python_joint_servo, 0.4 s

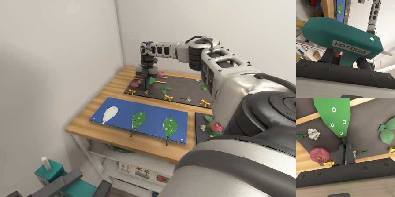R joints 88 54 -102 50 -75 82 58, 513 -467 882, -4 12 -99, -90 -45 -1, 5. L joints -4 21 -19 136 84 -69 -138, 265 -16 979, 0 -98 -17, 0 -17 98, 53. Torso joints 402. Base. Head -46 40. Camera 100 -61 1284, 54 -55 -64, -71 -70 0
right.servo_j([1.532, 0.936, -1.781, 0.873, -1.318, 1.426, 1.015])
right.gripper.move(0.005)
left.servo_j([-0.062, 0.363, -0.327, 2.366, 1.463, -1.201, -2.415])
left.gripper.move(0.053)
torso.move(0.402)
base.move(0.000, 0.000, 0.000)
head.move(-0.796, 0.699)

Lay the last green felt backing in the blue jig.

right.servo_j([1.699, 0.983, -1.837, 1.060, -1.301, 1.510, 1.159])
right.gripper.move(0.006)
left.servo_j([-0.055, 0.362, -0.326, 2.373, 1.462, -1.203, -2.399])
left.gripper.move(0.051)
torso.move(0.399)
